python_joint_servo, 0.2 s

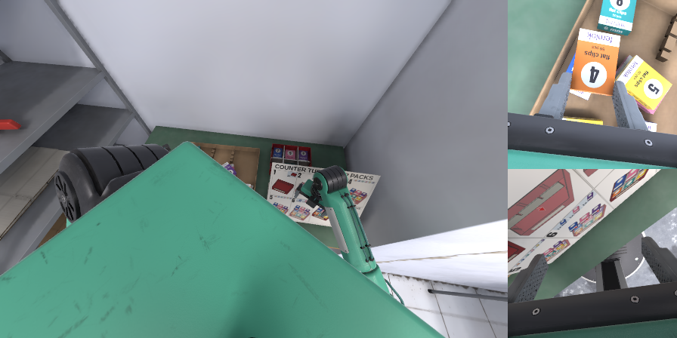R joints 24 5 -52 106 24 -115 60, 423 24 1010, 0 0 -100, 0 -100 0, 110. L joints -39 11 39 113 17 -54 24, 232 624 917, 38 44 -82, 76 -66 0, 48. Torso joints 881. Base. Camera 105 46 1657, 40 33 -85, 64 -77 0
right.servo_j([0.415, 0.089, -0.915, 1.844, 0.419, -2.006, 1.043])
right.gripper.move(0.110)
left.servo_j([-0.674, 0.193, 0.687, 1.970, 0.299, -0.936, 0.417])
left.gripper.move(0.048)
torso.move(0.881)
base.move(0.000, 0.000, 0.000)

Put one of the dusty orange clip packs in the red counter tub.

right.servo_j([0.416, 0.088, -0.915, 1.842, 0.419, -2.005, 1.043])
left.servo_j([-0.737, 0.338, 0.631, 2.024, 0.476, -0.983, 0.299])
left.gripper.move(0.038)
